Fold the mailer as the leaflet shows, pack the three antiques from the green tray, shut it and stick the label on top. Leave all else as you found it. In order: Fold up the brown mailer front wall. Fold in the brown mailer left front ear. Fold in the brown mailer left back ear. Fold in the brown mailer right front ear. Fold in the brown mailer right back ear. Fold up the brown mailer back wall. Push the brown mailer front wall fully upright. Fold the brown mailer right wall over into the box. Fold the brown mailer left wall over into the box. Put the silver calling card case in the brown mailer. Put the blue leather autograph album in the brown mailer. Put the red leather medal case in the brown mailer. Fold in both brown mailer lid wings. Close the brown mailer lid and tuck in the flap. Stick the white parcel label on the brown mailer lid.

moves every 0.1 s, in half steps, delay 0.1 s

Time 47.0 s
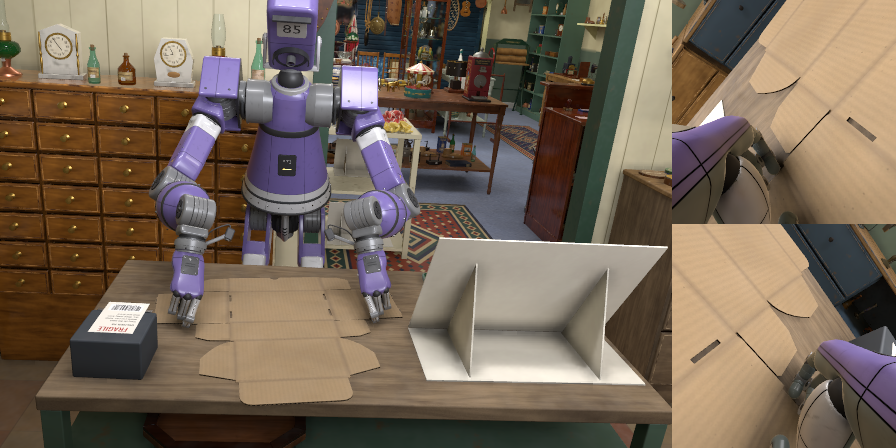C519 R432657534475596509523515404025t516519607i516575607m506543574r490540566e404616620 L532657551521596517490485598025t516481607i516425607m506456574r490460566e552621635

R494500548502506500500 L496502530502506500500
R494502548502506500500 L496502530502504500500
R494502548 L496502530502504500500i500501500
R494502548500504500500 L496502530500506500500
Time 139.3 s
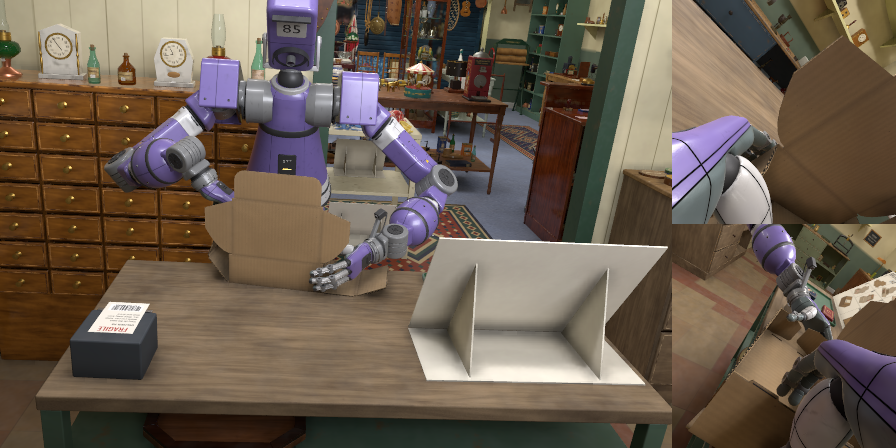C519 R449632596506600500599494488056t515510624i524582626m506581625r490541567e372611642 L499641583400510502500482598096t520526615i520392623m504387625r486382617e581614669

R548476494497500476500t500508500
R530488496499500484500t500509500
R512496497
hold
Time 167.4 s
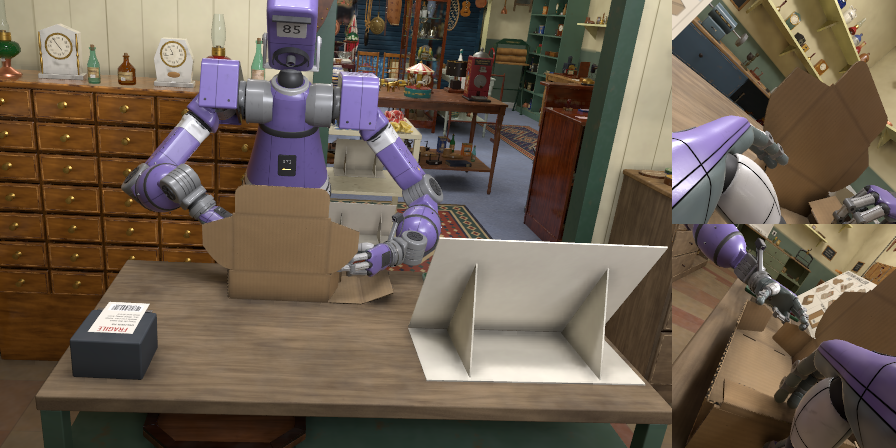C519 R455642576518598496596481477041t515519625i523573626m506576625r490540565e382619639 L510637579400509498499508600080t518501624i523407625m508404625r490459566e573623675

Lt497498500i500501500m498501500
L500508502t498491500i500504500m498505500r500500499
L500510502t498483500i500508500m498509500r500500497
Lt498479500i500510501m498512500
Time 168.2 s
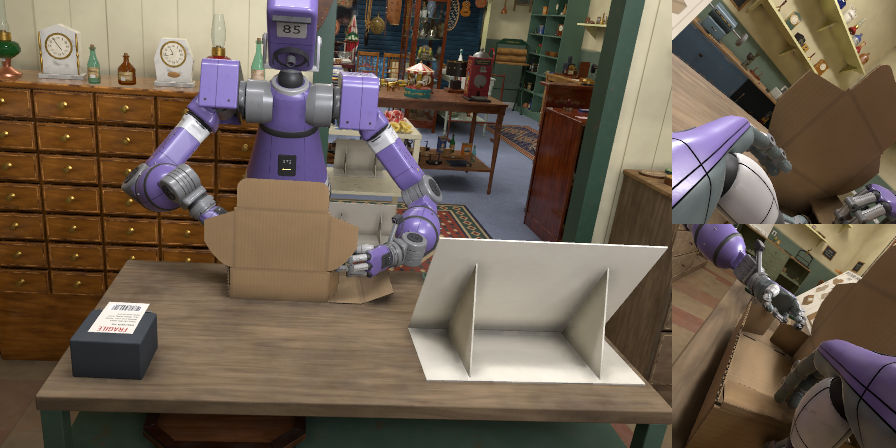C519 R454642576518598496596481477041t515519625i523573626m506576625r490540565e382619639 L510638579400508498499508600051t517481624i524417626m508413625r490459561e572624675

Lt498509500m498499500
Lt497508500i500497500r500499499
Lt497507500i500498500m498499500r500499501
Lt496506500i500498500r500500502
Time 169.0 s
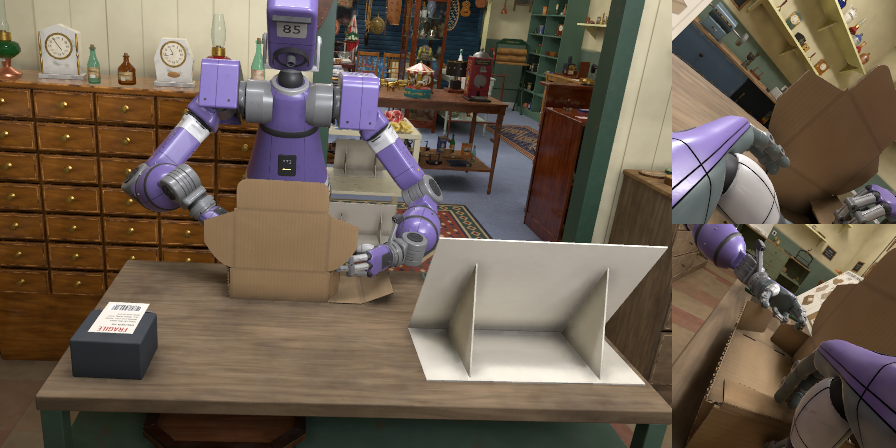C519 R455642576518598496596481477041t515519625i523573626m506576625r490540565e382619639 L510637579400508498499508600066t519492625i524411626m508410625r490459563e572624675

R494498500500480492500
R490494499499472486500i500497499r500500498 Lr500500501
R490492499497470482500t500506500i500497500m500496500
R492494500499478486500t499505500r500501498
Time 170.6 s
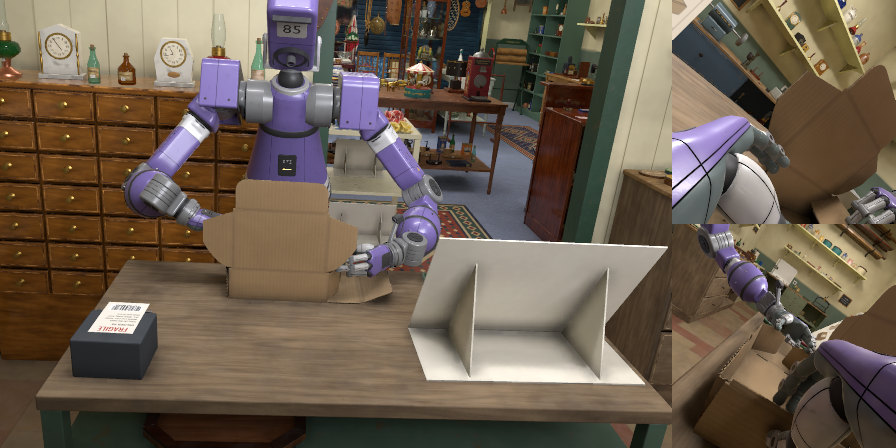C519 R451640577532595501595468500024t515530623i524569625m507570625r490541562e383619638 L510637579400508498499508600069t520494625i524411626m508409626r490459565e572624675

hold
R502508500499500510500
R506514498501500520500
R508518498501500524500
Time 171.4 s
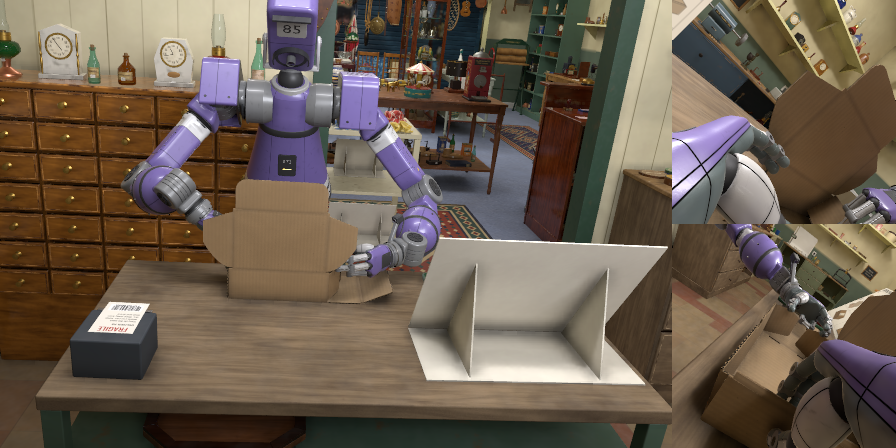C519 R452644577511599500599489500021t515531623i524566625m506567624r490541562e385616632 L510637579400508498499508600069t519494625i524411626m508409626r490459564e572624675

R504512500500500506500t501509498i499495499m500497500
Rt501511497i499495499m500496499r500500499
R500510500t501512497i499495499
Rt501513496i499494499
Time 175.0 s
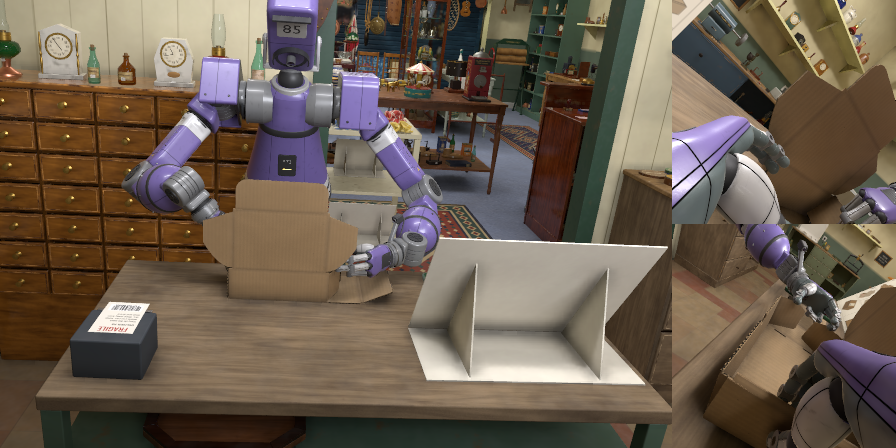C519 R452645577511599501599489500016t514530624i522561624m505561623r490541560e384617633 L510637579400508498499508600068t519493625i524411626m508409626r490459564e572624675

R494504500499500474500
R494504500499500474500
R494506502501500476500
R498510500501500484500
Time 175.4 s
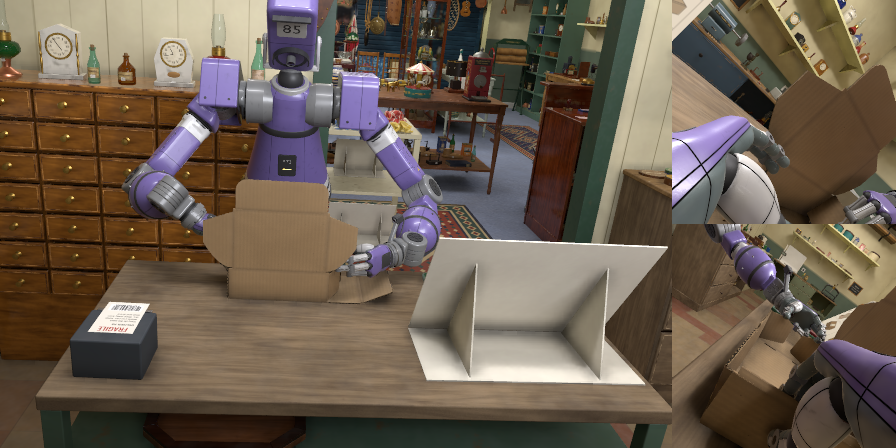C519 R452644577529596500596471500015t514531623i522561624m505562623r490542560e383620638 L510637579400508498499508600068t519493625i524411626m508409626r490459564e572624675

R500516500
R500522500
R500526502
R500528502
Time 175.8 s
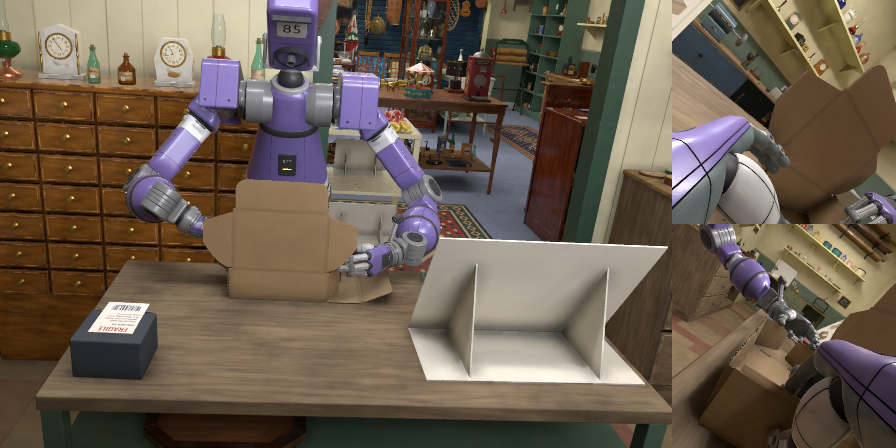C519 R452645577533594499594467501015t514532623i522561624m505562623r489542560e383620639 L510637579400508498499508600068t519493625i524411626m508409626r490459564e572624675

hold
hold
R500520500t501508498i499495498m500495498r500499500
R500514500t500499500i500499500m500499500r500500501
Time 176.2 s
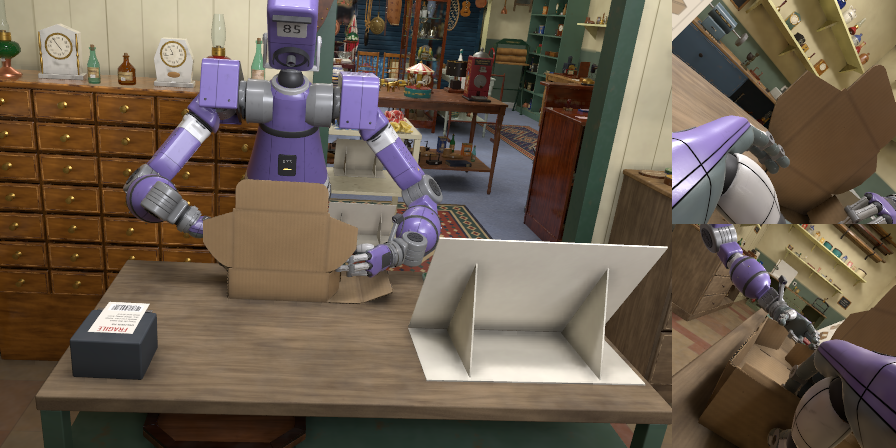C519 R452645577533594499594467501015t514532623i522561624m505562623r489543560e383620639 L510637579400508498499508600068t519493625i524411626m508409626r490459564e572624675

R500506500i500501500m500501500
R500500500t500498500i500501500m500501500
R500494500t500498500i500502500m500502500
R502488500502500498500t500498500i500502499m500502499
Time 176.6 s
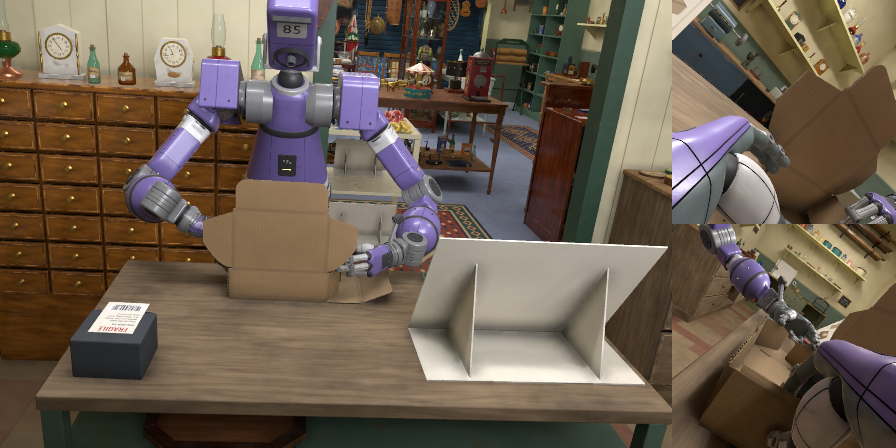C519 R452644577533594500594467500021t514529623i522565625m505565624r489543560e383620639 L510637579400508499499508600068t519493625i524411626m508409626r490459564e572624675

R504484498t501491501i500509500m500508500r500499502
R504484498500500496500t501490501i501510500m501509500r501498504
R504486498t502490501i501510501m502510501
R504488500500500496500t501496500i501504500m502507501r500499503 Lr500500501
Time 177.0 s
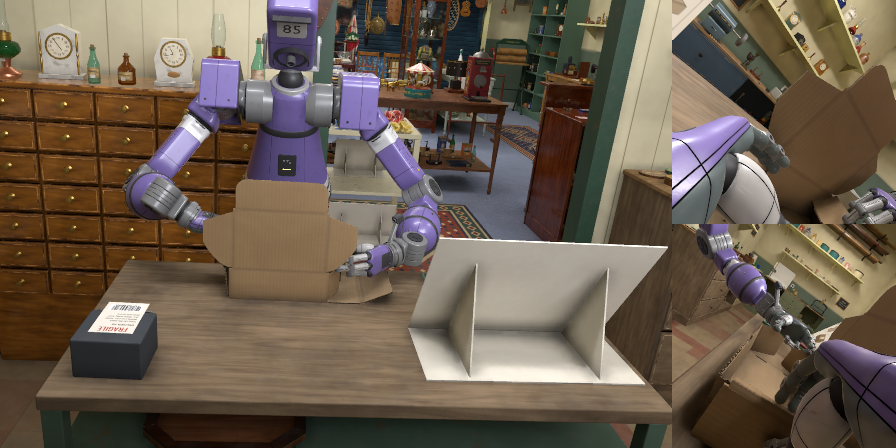C519 R452641577535594501594465500041t515519624i523575625m505575625r490541564e383620638 L510637579400508498499508600068t519493625i524411626m508409626r490459564e572624675

R504486500t501500500i501500500m502504501r500499502
R504486500t500503500i500498500m501500500
Ri500501500m499500500
R502498500t500509499i499498500m499497499
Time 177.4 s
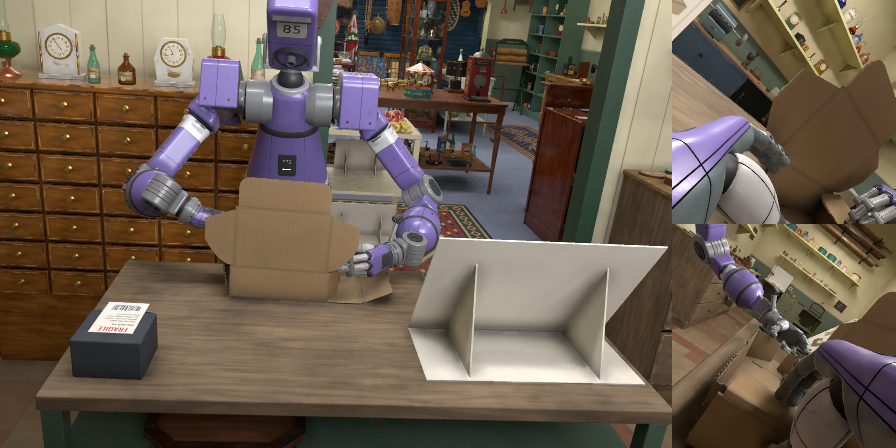C519 R453638577536593501593464500046t515516625i524576625m507578625r490540566e383619637 L510637579400508498499508600068t519493625i524411626m508409626r490459565e572624675

Rt501515498i499495500m499494499r500500497
Rt502520496i499491499m500491498
Rt501515497m500494499r500500497
Rt500507499i500495499r500500497
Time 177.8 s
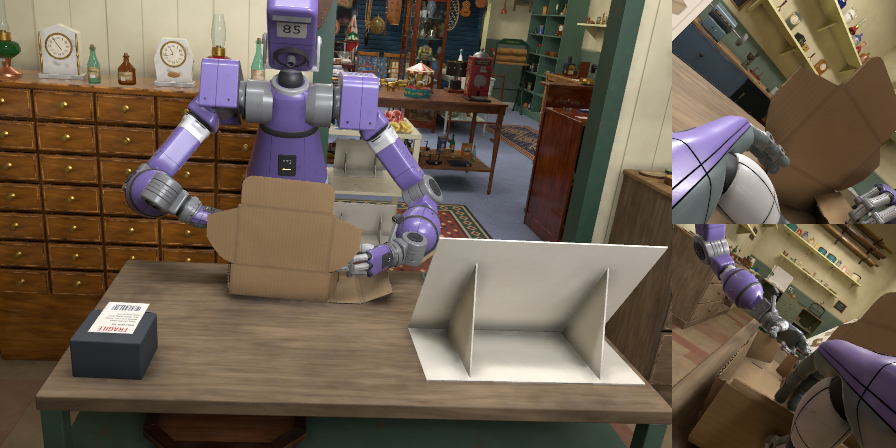C519 R453638577536593501593464500028t515528623i523571625m506571624r490540563e383619637 L510637579400508498499508600068t519493625i524411626m508410626r490459565e572624675

Rt500503500
Rt500501500i501499500m500500501r500500497
R500502498500500492500t500501500r500500499
R496506498501500480500i500501500m500501500r500500502
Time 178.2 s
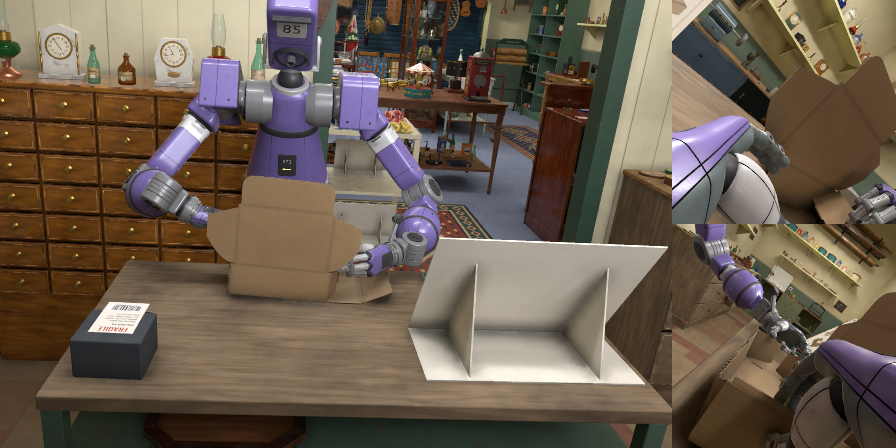C519 R453638577538593501593462500029t515526624i524570625m506571625r490540560e383619638 L510637579400508498499508600068t519493625i524411626m508410626r490459565e572623675

R492508500501502472500t500501499i499501500r500500502
R492510500500502470500t500500499i499502500m500502499
R494510500500500470500t500499500i499502500m500502500
R494512500500500470500t500499500i500503500m500503500
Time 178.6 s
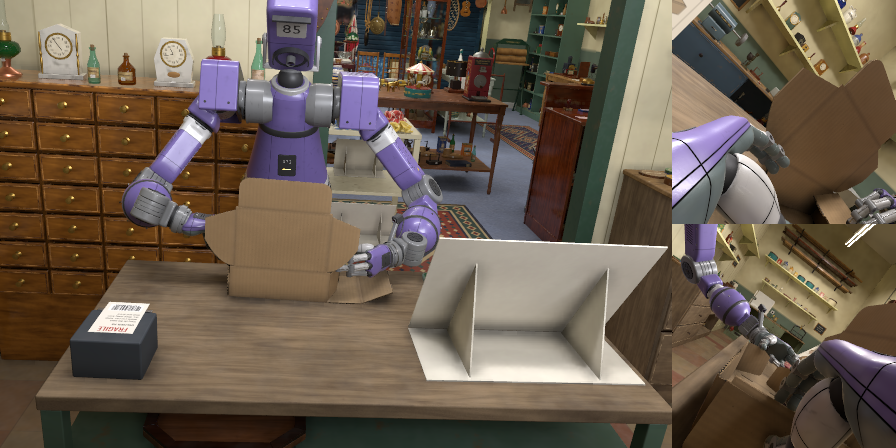C519 R452639577557582500582443499034t515524623i523573625m506573624r490540562e385624643 L510637579400508498499508600069t519494625i524411626m508409626r490459565e572624675

R496510500499500478500t500499500i500504500m500503500
R498504500501500490500
Ri500501500 Lr500500499
Lt496501500
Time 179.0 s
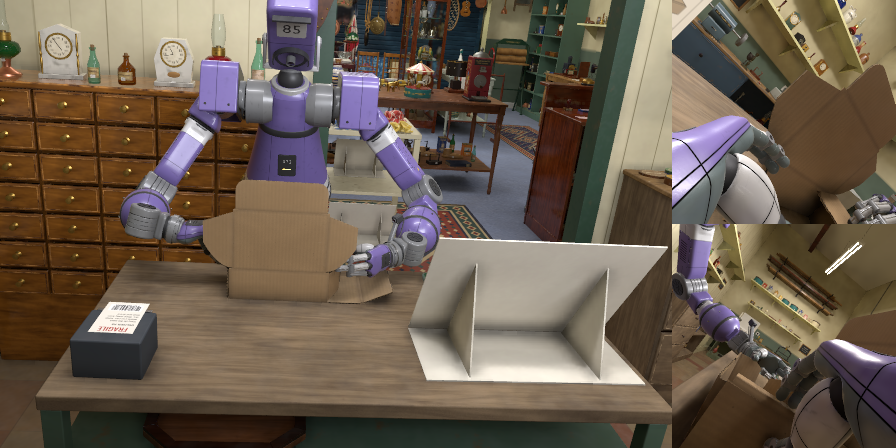C519 R452640577565576500576435499039t515522624i523577625m506576624r490540562e387626644 L510637579400508498499508600069t519494625i524411626m508409626r490459565e572624675

Ri500499500
Lr500500499
Lt496498500i500501500m498503500
Lt496497500i500502500r500500498
L500510500r500500497
L500510500498500500500
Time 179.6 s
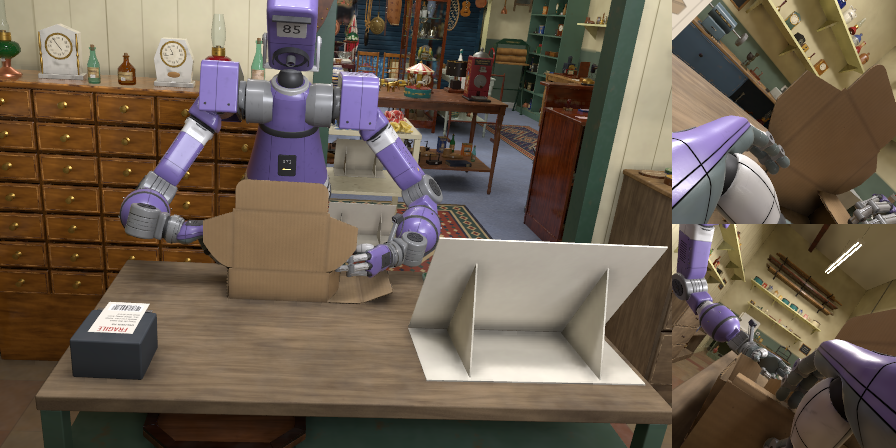C519 R452640577565576500576435499039t515522623i523576625m506576624r490540562e387626644 L510637579400508498499508600066t519492625i524412626m508410626r490459563e572624675

L500512500494500500500t496501500r500499498
Rt501501499i500499500 Lt496503500i500499500m498500500
L500510502t495504499r500500501
Lt494505499i500498500
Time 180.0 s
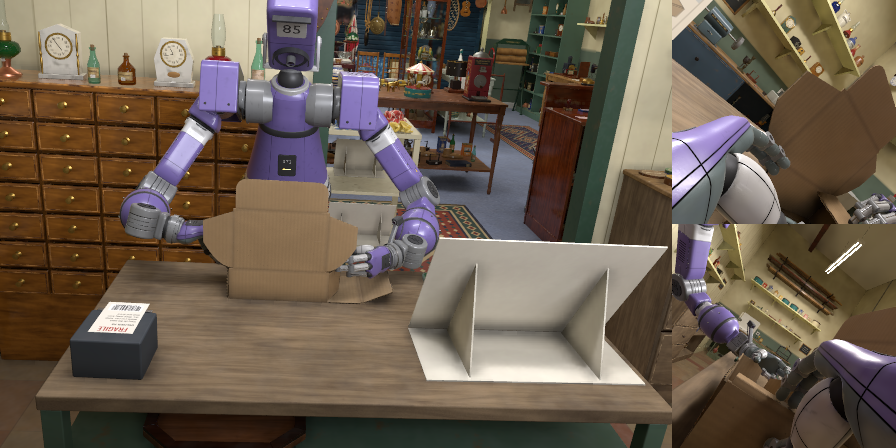C519 R452640577565576500576435499039t515522623i523576625m506576624r490540562e387626644 L510638579400508498499511599064t521490625i524412626m508411626r490458560e571625675

Lr500501502
Rt500501500 Lr500500502
L498510502500500498500r500500502
Lt496494500i497503500m496502500
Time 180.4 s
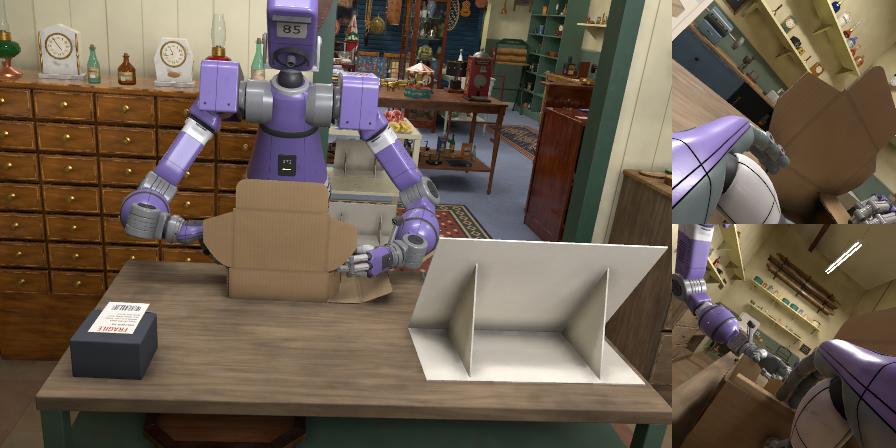C519 R452640577565576500576435499039t515522623i523576625m506576624r490540562e387626644 L510638579400508498499511599065t521491625i524411626m508410626r490459563e571625675

Rt500501501 Lt495492499m496503499
Lm496504499
L500508500t496496499m497504499
Rt501501500 Lt497497500m497503500
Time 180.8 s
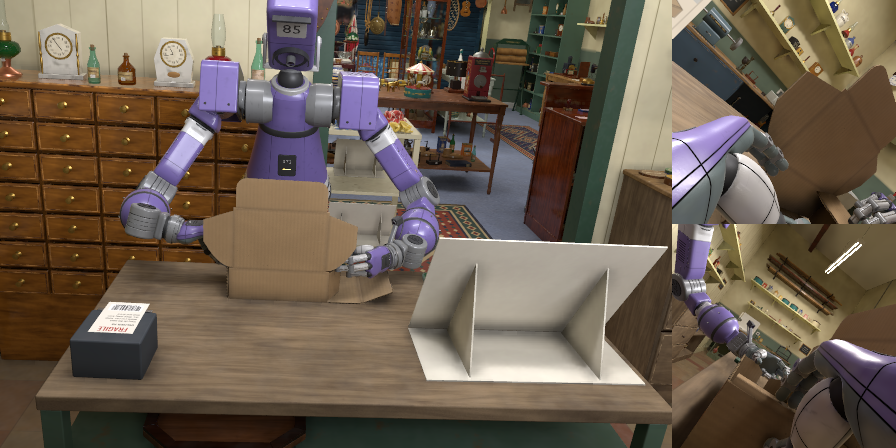C519 R452640577565576500576435499039t515522624i523576625m506576624r490540562e387626644 L510638579400508498499512599055t519483624i521413626m507412625r490459564e571625675

Rm500499500
Rm500498500 Lm497502501
Ri500499499
Rm500499500
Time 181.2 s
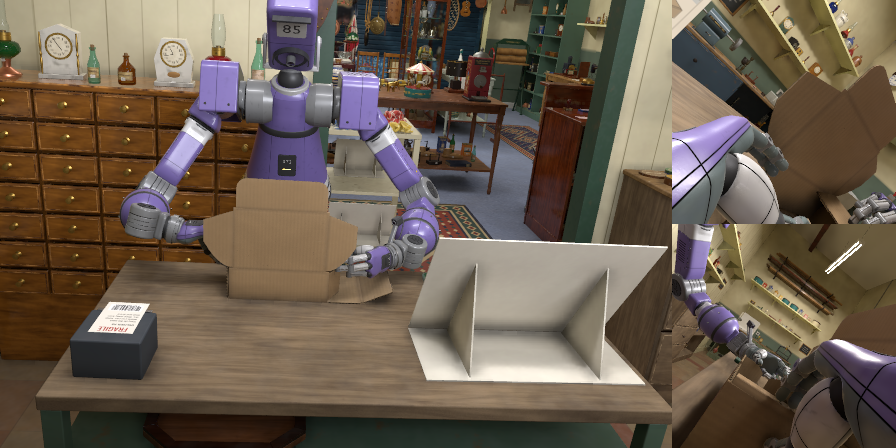C519 R452640577565576500576435499038t515522624i523576625m506575624r490540562e387626644 L510638579400508498499512599053t518481624i521413626m507413626r490459564e571625675

hold
Rm500499500
Ri500500501
hold
R502502498500500502500t500498501i501500501m500502501r500500504
R504502498499500514500i501494500
R506502500501500528500i501495501
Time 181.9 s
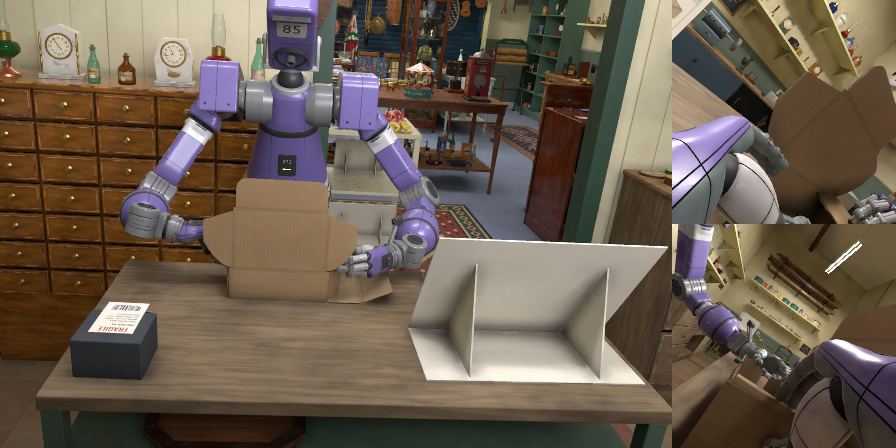C519 R452640577564577500577436499039t515521624i523576625m506576625r490540564e386625644 L510638579400508498499512599053t518481624i521413626m507413626r490459564e571625675

R508500500500500534500t501507499i500498500m500497500
R508500498500500536500r500500499
R508504498500498534500t500508498i499499499m500495499r500501498
R508508498500498534500t500505499i500497499
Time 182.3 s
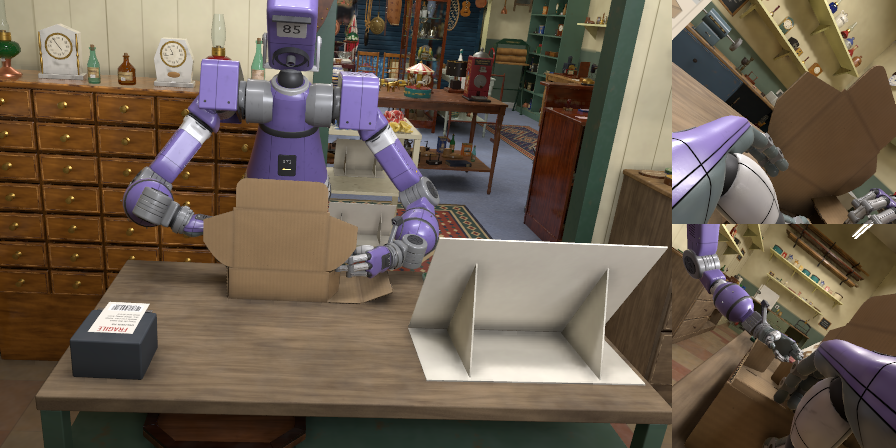C519 R453641577542591501591458500034t515524624i524573625m506574625r490540565e384621639 L510638579400508498499512599053t518481624i521413626m507413626r490459564e571625675

R506514500500500534500m500497500r500500498
R504520500500500536500r500500499
R504524500500500534500t500503500i500498500
R504522498498500532500t500503500m500498500
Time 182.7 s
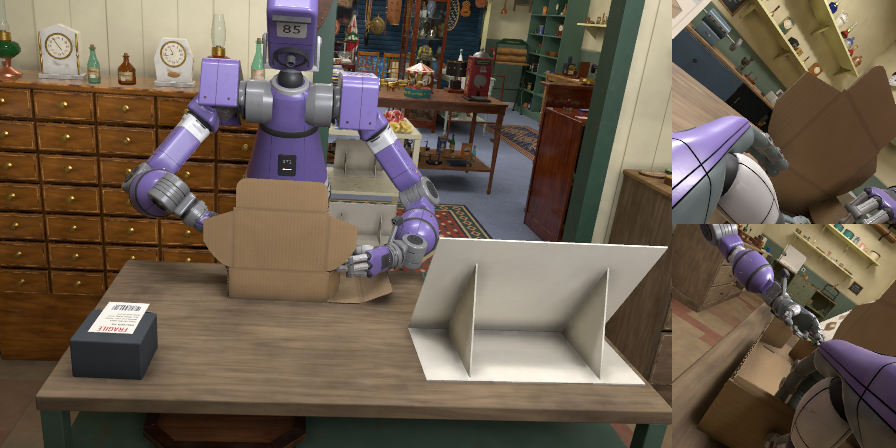C519 R452644577518598501598482500028t515527623i524570624m506571625r490541563e384617634 L510638579400508498499512599053t518481624i521413626m507413626r490459564e571625675

R502514498499500520500t500504500i499497500r500500501
R500508500502500508500t500505499i499497500m500497499
R500506500t500506499i500496500m500496499r500500502
Rt500507498i500495499m500495499r500500501
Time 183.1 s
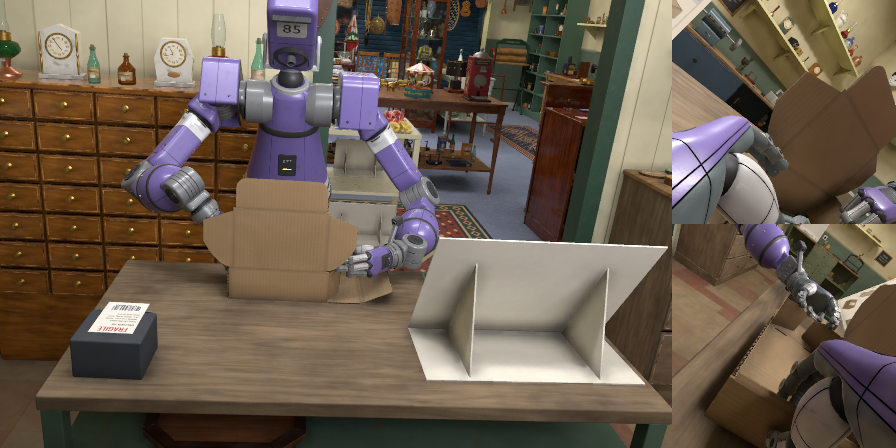C519 R452645577506600500600494500024t515529623i523568625m506569624r490541560e385616632 L510638579400508498499513599053t518481624i521413626m507412626r490459564e571625675

Rt500508498i500495499
Rt500510498i499495499m500496499
Rt500512497
Rt500513497i500496499m500496499r500501500
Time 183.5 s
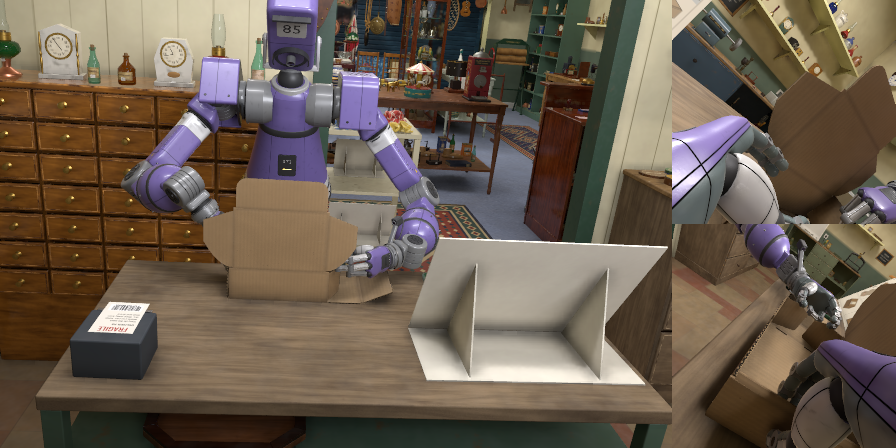C519 R452645577505600500600495500019t515531623i523565624m506565624r490541560e385616632 L510638579400508498499513599053t518481624i521413626m507412626r490459564e571625675

Rt501515496i500495499m500496499
Rt501516495i500495499m500495499r500500499
Ri498492499m498492499
Ri498489496m498489495
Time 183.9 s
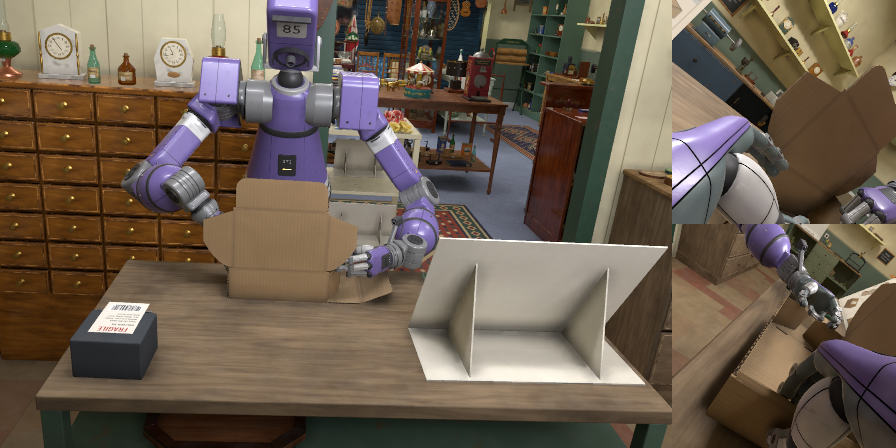C519 R452645577505600500600495500016t515532623i523563624m506563624r490543559e385616632 L510638579400508498499513599053t518481624i521413626m507412626r490459564e571625675

hold
hold
Rt501516495i499493497m500493496
hold
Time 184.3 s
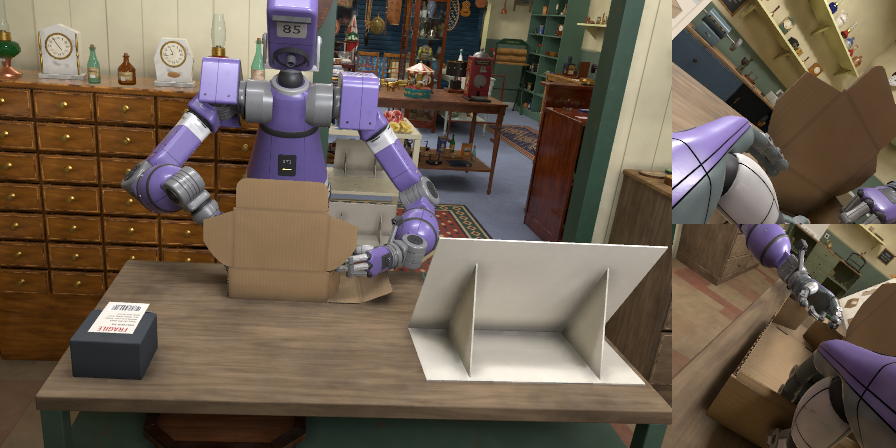C519 R452645577505600500600495500013t515531624i522560623m504560622r490542558e385616631 L510638579400508498499513599053t518481624i521413626m507412626r490459564e571625675

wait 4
R498504498501500482500
R494504500502500466500
R492504500502500460500
R492506500502502464500
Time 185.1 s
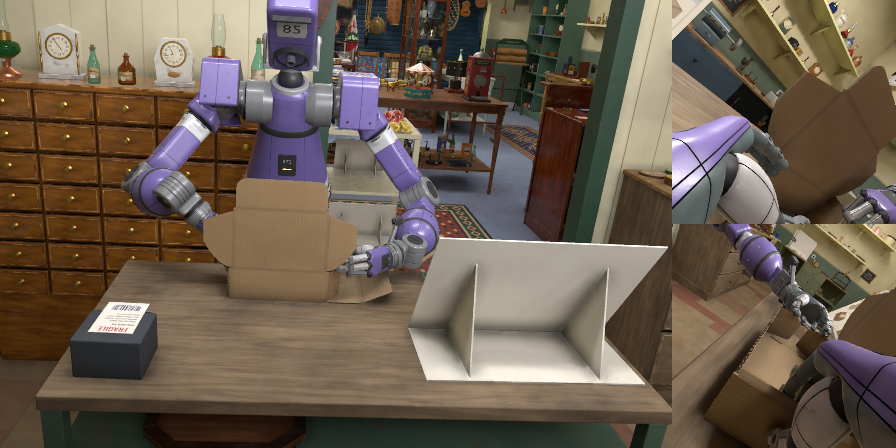C519 R452645577523597500597477501013t514531624i522559623m504560622r490542559e383618636 L510638579400508498499512599053t518481624i521413626m507413626r490459564e571625675

R494512498501502476500
R498518498
R498524498
R498528498
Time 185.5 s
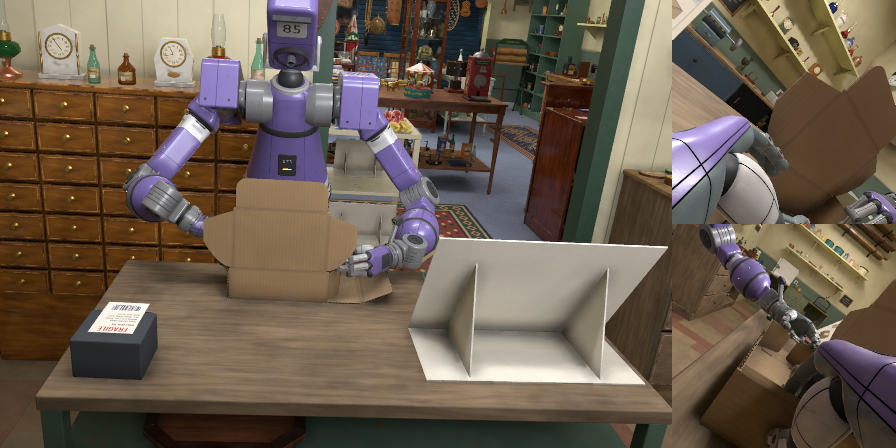C519 R452645577532595499595468501013t515531624i522559623m504560622r490543559e383620639 L510638579400508498499513599052t518480624i521413626m506412626r490459564e571625675

hold
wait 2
Rt500508498i500497499m500497499r500499500
R500524500t499500500i500499500m500499500r500500501
R498522500t500501500i500499500
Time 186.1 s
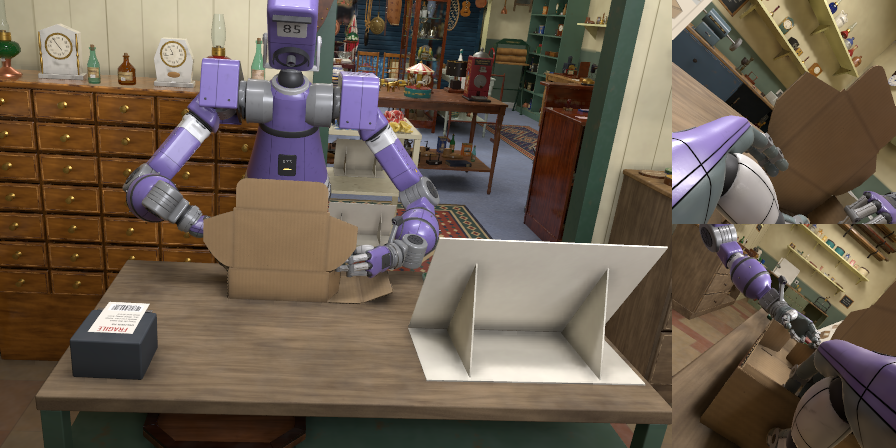C519 R452645577532595498595468501014t515531623i522560623m504560622r490544559e383620639 L510638579400508498499513599052t518480624i521413626m506412626r490459564e570625675

Rt500501500r500500501
R498524498
R498528498r500499501
R498532500
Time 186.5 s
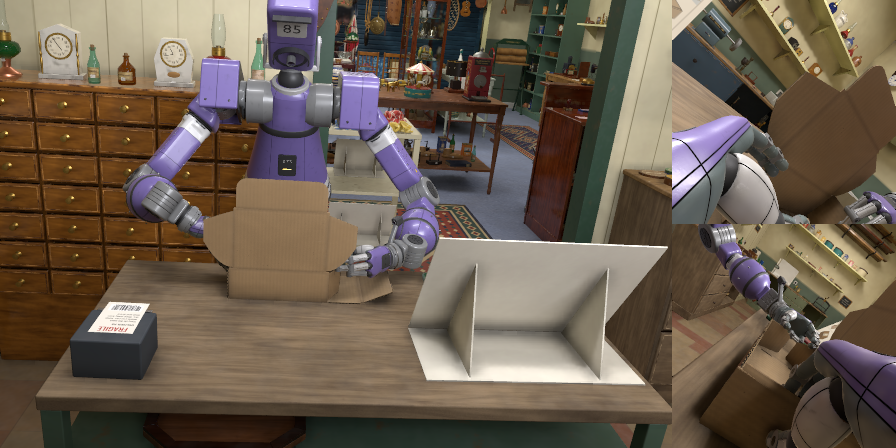C519 R452645577533594498594467501016t515530624i522560624m504561623r489545558e383620639 L510638580400508498499513599052t518480624i521413626m506412626r490459564e571625675

R498536500t500503499
Rt500504499m500498499
Ri500498499
Rt500505499r501498502
Ri499497499m500498499
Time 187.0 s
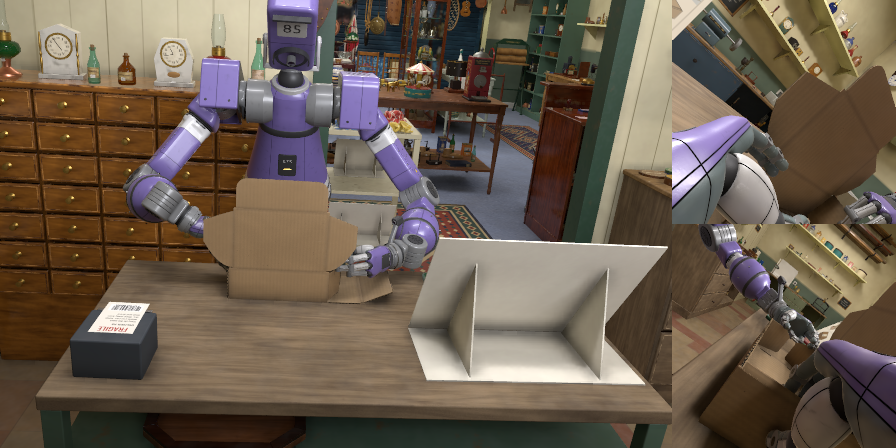C519 R452645577533594497594467501015t515530624i522560623m504560622r490545558e383620639 L510638580400508498499513599052t518480624i521413626m506412626r490459564e570625675

Rt500503500i501504502m503504502r501495508
Rt501507499i501503501m502502502r500496506
Ri501502501r500497502
R502536500510500505500r500500499
R504536500509502510500t500504499
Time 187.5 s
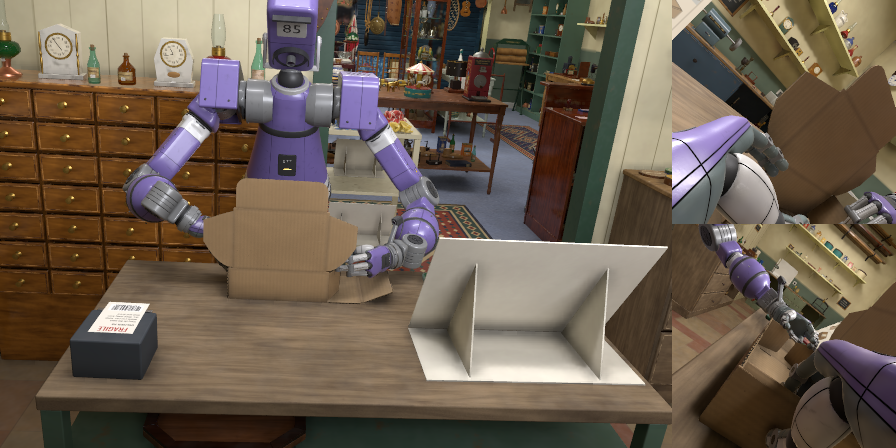C519 R452645577532595497595468502018t515530624i523563625m506563625r490543558e383620639 L510638580400508498499513599052t518480624i521413626m506412626r490459564e570625675

R504536500509502514500t500503499m501500500
R504534500509500514500t500502499i500501500r500498503
R504534500509500514500t500502500m500501500r500498505
R504534502509500514500t500503500r500498506
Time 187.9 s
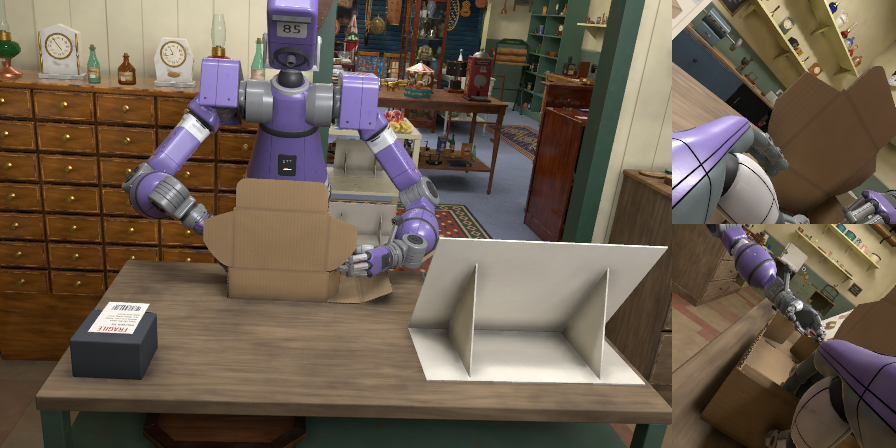C519 R452645577522597496598478501020t516529624i523564625m506564625r490543555e383619637 L510638580400508498499513599052t518480624i521413626m506412626r490459564e571625675

R504534502509500514500t500506499i500499500m500499500r500498506
R504532502509500514500i500498500m500498500r500499505
R504532502r500499504
Rt500504499i500499500m500499500
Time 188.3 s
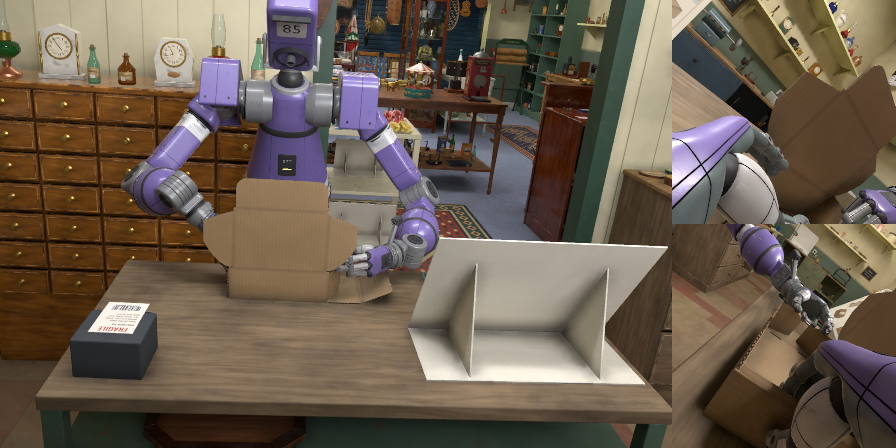C519 R452646577513599496599487500018t515530624i523563625m506563625r490542555e384617635 L510638579400508498499513599052t518480624i521413626m506412626r490459564e571625675

Rt500503500i500501500r500499505
Rt500503500m500501500r500499506
Rt500502500
Rm500501500r500499507
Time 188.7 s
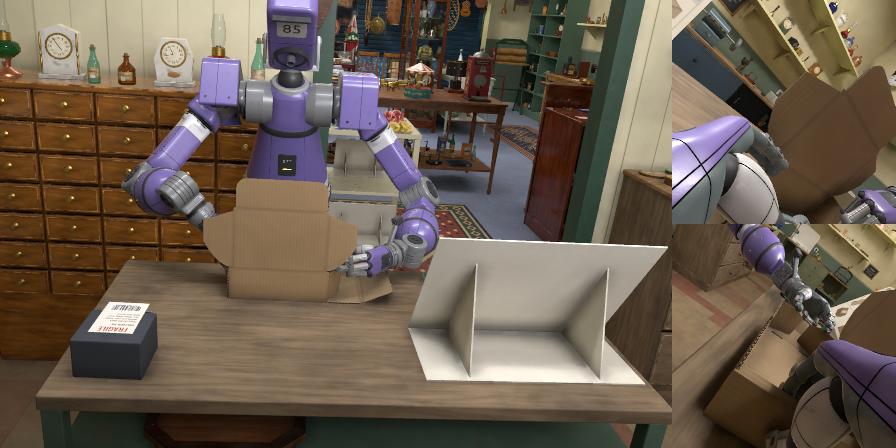C519 R452646577513599497599487500020t515529625i523564625m506564625r490542555e384617635 L510638579400508498499513599052t518480624i521413626m506412626r490459564e571625675

Ri500501500r500499508
Rt500502499
Rr500499508
Rr500499508
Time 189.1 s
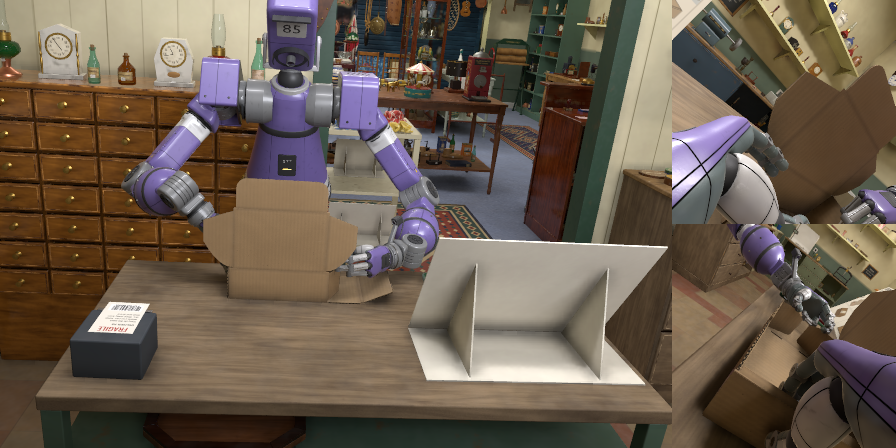C519 R452646577514599497599486500021t515528624i523565625m506565625r490541556e384617635 L510638579400508498499512599052t518480624i521413626m506412626r490459564e571625675

Rt500503499
R500526502t501508499i500497500m500498500r500500506
R500520500t501509498m500497499r500501504
R502514500r500501502
R502506500t500506499i500499500m500499500
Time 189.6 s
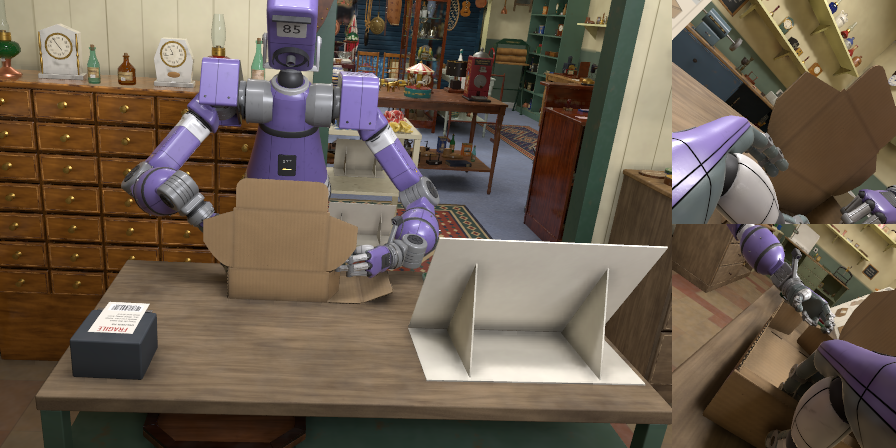C519 R452646577513599497599487500018t515530624i523563625m506563625r490542557e384617634 L510638579400508498499512599052t518480624i521413626m506412626r490459564e571625675

R502500500t500504499i500501500
Rt501503499m500501500r500500503
Rt501502500r500500503
Ri500501500r500499504
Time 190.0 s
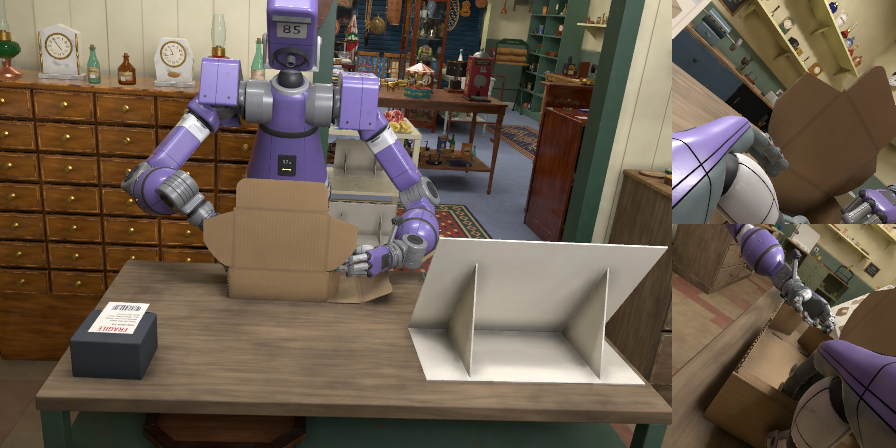C519 R452645577513599499599487500020t515529624i523564625m506564625r490542558e384617634 L510638579400508498499512599053t518481624i521413626m506413626r490459564e571625675

Rt501502500r500499504
Rr500499504
Rr500500504
Ri498494500m497494501
Ri498488496m498488495
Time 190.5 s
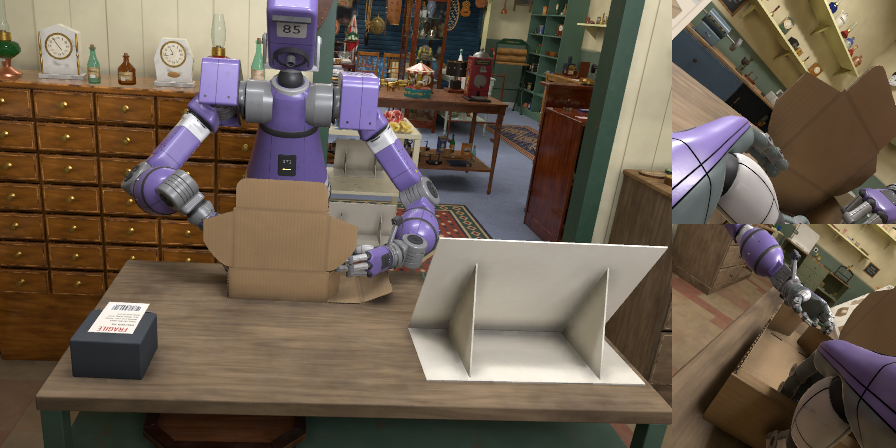C519 R452645577513599499599487500021t515529625i523565625m506565625r490541561e384617634 L510638579400508498499512599053t518481624i521413626m506413626r490459564e571625675

Rt500502499i498488496
Ri499488495m500488494
Ri499488494m500489493
Ri499489494m501489493
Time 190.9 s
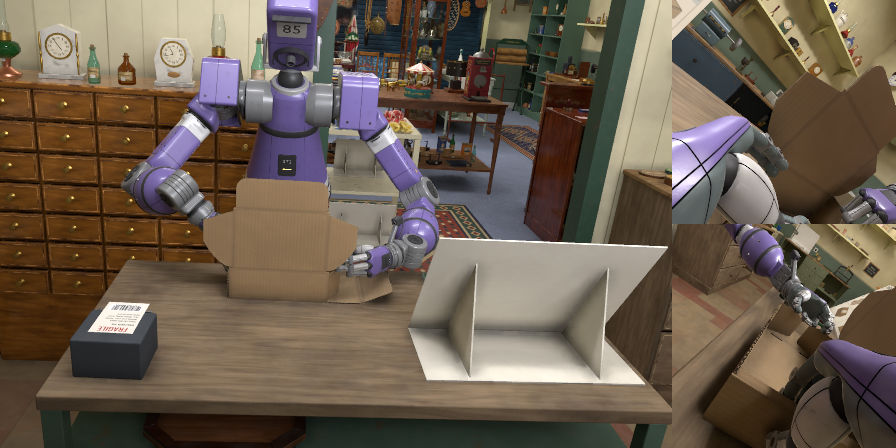C519 R452645577513599499599487500009t515528624i521552621m504553621r490541561e384617634 L510638579400508498499512599053t518481624i521413626m506413626r490459564e571625675

Ri499489494
Rt501504499i499489493m501494496
hold
hold
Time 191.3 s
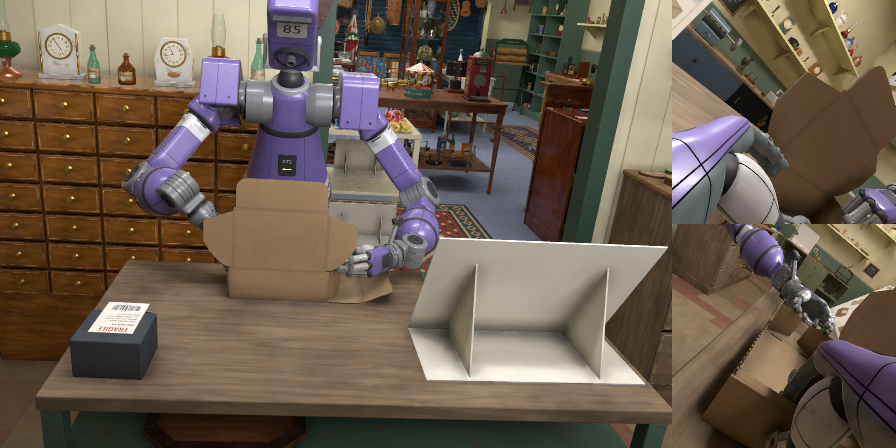C519 R453645577513599499599487500006t515527624i520547619m505549618r490541561e384617634 L510638579400508498499513599053t518481624i521413626m506413626r490459564e571625675

hold
R498510498504500504500
R498514498503500510500
R500518498501500512500
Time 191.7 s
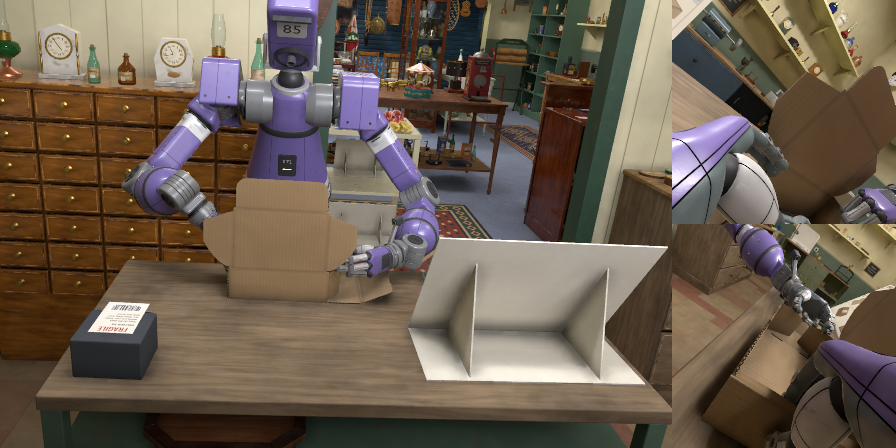C519 R453645577511599500599489500006t515527624i520547618m504548618r490541560e385617633 L510638579400508498499513599053t518481624i521413626m506413626r490459564e571625675

R500522498501498512500
R500526500503498510500i500492495m500497498
R498528500503500510500
hold
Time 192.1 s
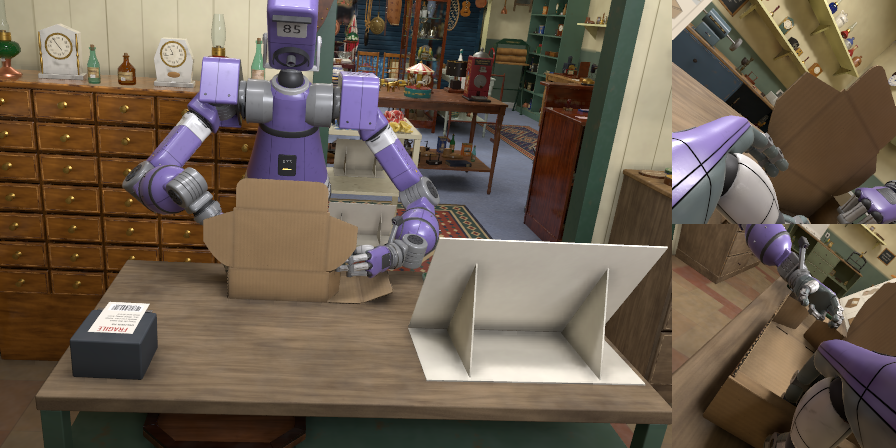C519 R454646577503600499600497500005t515525624i522545617m504547616r490541558e386616631 L510638579400508498499513599053t518481624i521413626m506413626r490459564e571625675

R496524500
hold
hold
R490514499506500496500t500504500i498497499r500500503
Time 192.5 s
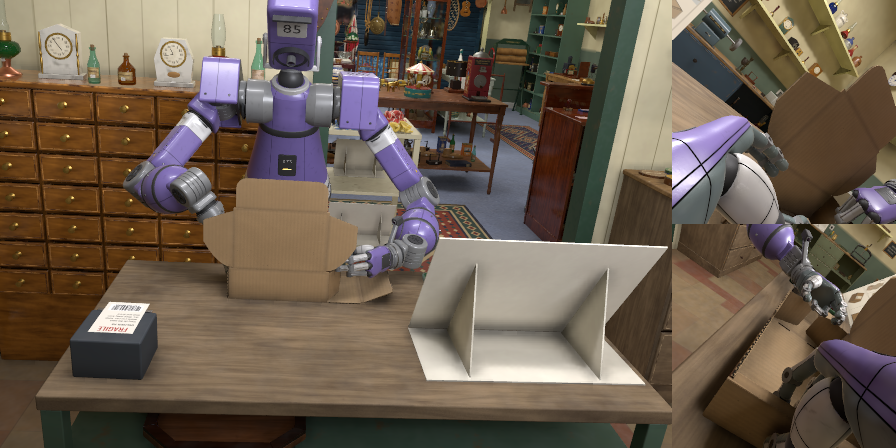C519 R454647577501600498600499500005t515525625i523544616m504546616r490541558e386616630 L510638579400508498499513599053t518481624i521413626m506413626r490459564e571625675

R486506501506500492500t500501500i500500501m500500501r500500501
R484500501505500490500t500499500i500501500m500501500
R484494501503500490500t500498500i501501500m500502500
R488494499t500498500i501501499m500502500
